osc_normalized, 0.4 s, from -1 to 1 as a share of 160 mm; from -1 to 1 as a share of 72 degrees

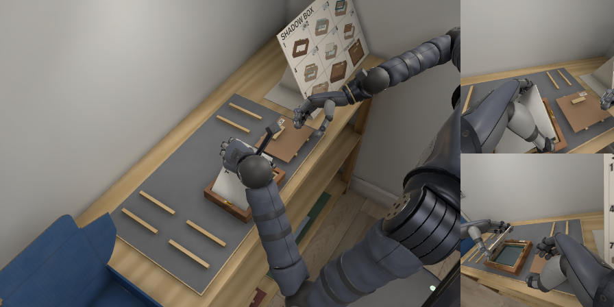R 433 -62 921, 0 82 -57, 100 0 0, 47, tips 15 15 124, 21 76 125, 4 77 125, -12 78 122, -28 80 109. L 503 106 924, -2 -63 -78, -100 4 0, 96, tips 15 16 120, 21 -115 119, 4 -113 122, -13 -114 118, -28 -106 101. Camera 93 712 1789, 41 -51 -76, -81 -59 -4

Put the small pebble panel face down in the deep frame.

[0.000, 0.000, 0.000, 0.000, 0.000, 0.000, 0.04, 0.000, 0.008, 0.000, 0.006, 0.010, 0.000, 0.000, 0.011, 0.000, 0.000, 0.000, 0.000, 0.000, 0.000, 0.000, -0.003, -0.113, -0.199, 0.213, -0.008, 0.001, -1.00, 0.000, 0.000, 0.000, 0.000, 0.000, 0.000, 0.000, 0.000, 0.000, 0.000, 0.000, 0.000, 0.000, 0.000, 0.000]
